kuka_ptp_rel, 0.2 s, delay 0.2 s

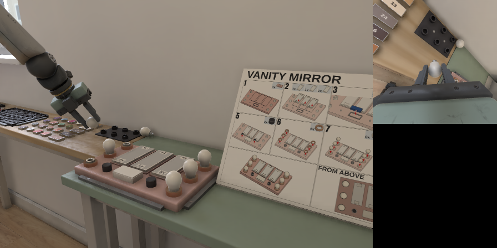R joints -97 36 -32 114 -19 12 0, 292 499 806, 47 25 -85, 88 -3 47, 33. Torso joints 418. Base. Camera 489 -390 1061, 12 95 -30, 99 -13 -1

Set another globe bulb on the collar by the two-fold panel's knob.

PTP_REL {A1 3.61, A2 -3.12, A3 3.01, A4 3.54, A5 -6.23, A6 4.37, A7 -11.86}
GRIP(27.7)
